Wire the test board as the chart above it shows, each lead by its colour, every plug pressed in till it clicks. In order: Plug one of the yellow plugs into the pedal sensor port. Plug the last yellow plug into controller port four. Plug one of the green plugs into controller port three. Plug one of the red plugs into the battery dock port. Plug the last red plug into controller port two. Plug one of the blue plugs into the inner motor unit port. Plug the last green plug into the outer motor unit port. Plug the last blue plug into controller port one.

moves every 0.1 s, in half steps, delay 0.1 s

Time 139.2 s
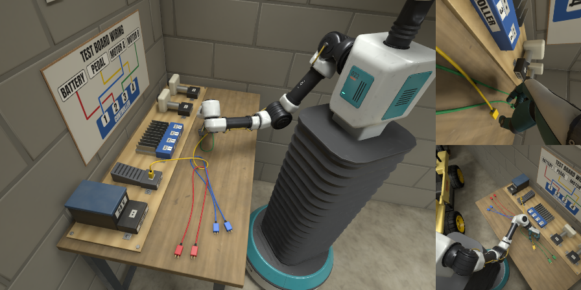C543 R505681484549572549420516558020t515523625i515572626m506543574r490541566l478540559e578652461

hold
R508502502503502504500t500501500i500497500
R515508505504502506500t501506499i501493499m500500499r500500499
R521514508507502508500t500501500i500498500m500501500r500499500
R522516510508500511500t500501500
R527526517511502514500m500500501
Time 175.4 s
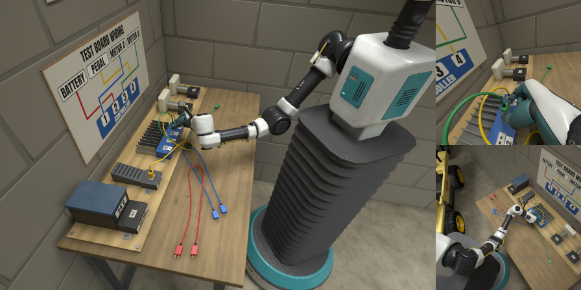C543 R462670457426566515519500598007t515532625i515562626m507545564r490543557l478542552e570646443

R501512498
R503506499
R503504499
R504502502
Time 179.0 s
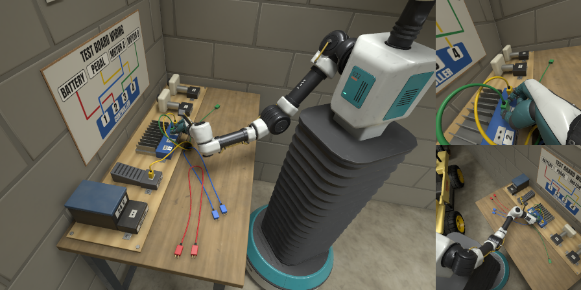C543 R462677457425564515520499598004t518536623i516564626m507545562r490543556l478542551e569645443

hold
R501504498t502528487i505467485
R499494497t500510497i501488497
R499494497499500497500t500499500i500501500
R504492497t500497500i500503500
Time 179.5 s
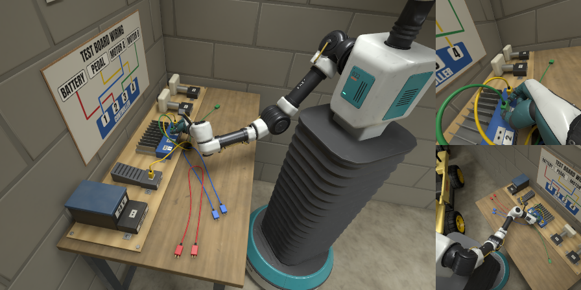C543 R462677457426565515519500598005t517535623i516564626m507545562r490543556l478542551e569646443

R519480493t501496500i501505500
R535460492t500489500i500508499m500499505r500498503l500499504
R535430497499502497500t498490500m500498507r500497504l500499503
R518406509498504495500t498493501i499502500m499499508r500499505l501498506
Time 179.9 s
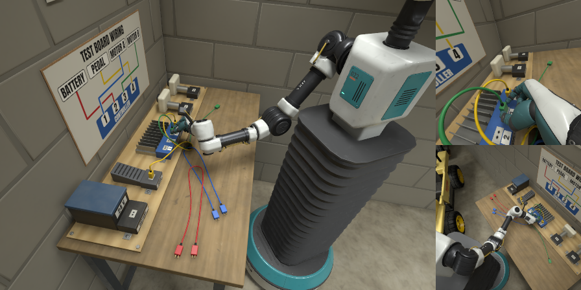C543 R464673456426566515519500598012t518530624i516569626m507545563r490543556l478541551e572647443

R485390522496504489500i499499500m499499507r500499503l500500503
R457388535495502487500l500500503
R445386542492502483500m500500502r500500502l500500502
R448386544491500482500m500500502r500500502
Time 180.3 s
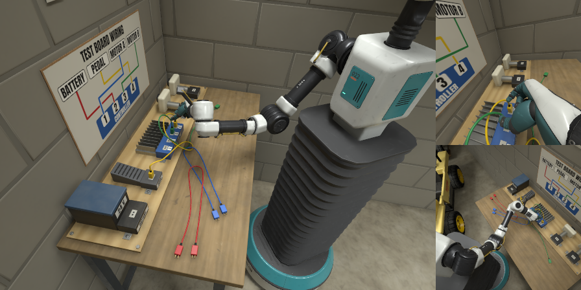C543 R461651461431571514521501598020t516523625i515572625m506543573r490540561l478540557e561640445

R457380544488496483500r500500502
R466376544485494484500r500500502l501500501
R473372543484490483500r500500502
R479374543483486485500r500500502
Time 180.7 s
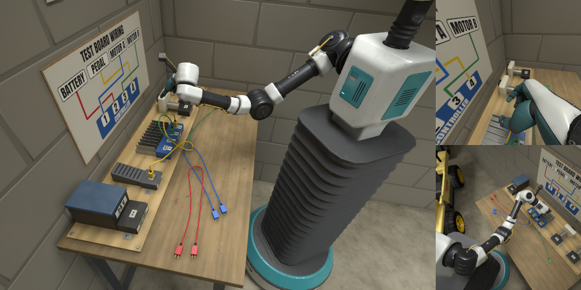C543 R453628470440580505519507598019t516523625i515572625m506543574r490540564l478540558e545624450

R487374542483478485500r500500502l500499501
R493374539482472487500
R502382528485460490500
R507400514490452498500
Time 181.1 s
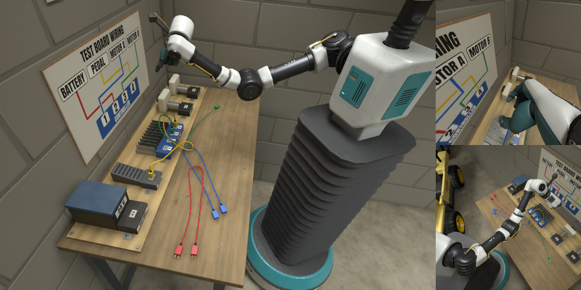C543 R450604477449585486504518598019t516523625i515572625m506543574r490540566l478539560e536608458

R509450486500448504500
R510504460508448511500
R512558437513454515500
R519586427514462518500
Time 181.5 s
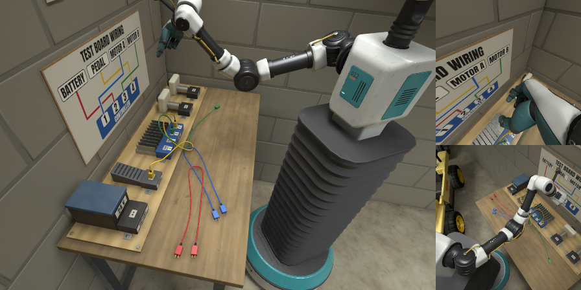C543 R451598474454584470469516594019t516523625i515572625m506543574r490540566l478539560e539614462

R528602427512470517500
R538602434508474515500
R550602442505478513500
R557600445503480512500
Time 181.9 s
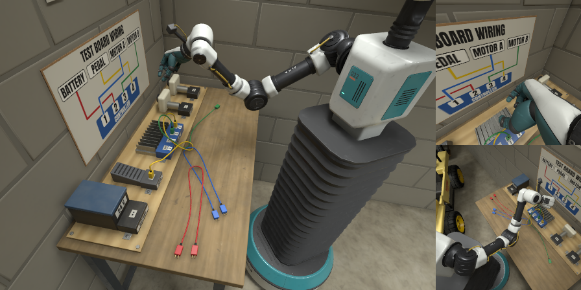C543 R457618459452581467449505586019t516523625i515572625m506543574r490540566l478539560e554636460

R567600448498482513500
R573594453497482512500
R582592457496480509500
R582586457497478507500
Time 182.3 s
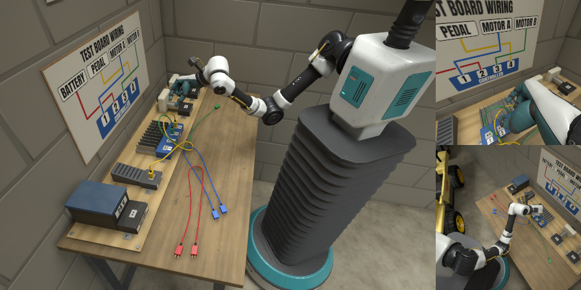C543 R468636451450577461440501580019t516523625i515572625m506543574r490540566l478539560e570648460

R567576456496470505500
R541562455497462501500
R500530467503462499500
R468502478505470498500
